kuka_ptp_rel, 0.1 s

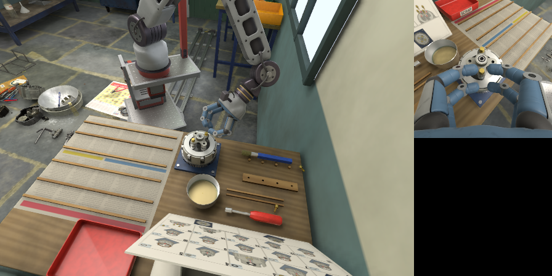R joints -24 40 100 -49 69 -138, 834 45 125, 7 -74 -67, -98 -17 8, 14, tips 19 -15 130, 18 15 131, -18 15 131, -18 -15 131. Torso joints 391. Camera 1223 -175 626, -56 31 -77, 43 90 5

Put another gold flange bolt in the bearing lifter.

PTP_REL {A1 0.06, A2 -0.43, A3 -0.07, A4 0.20, A5 -0.05, A6 0.84}
GRIP(13.9)
SET_index({index_x 0.0, index_y 1.1, index_z 0.0})
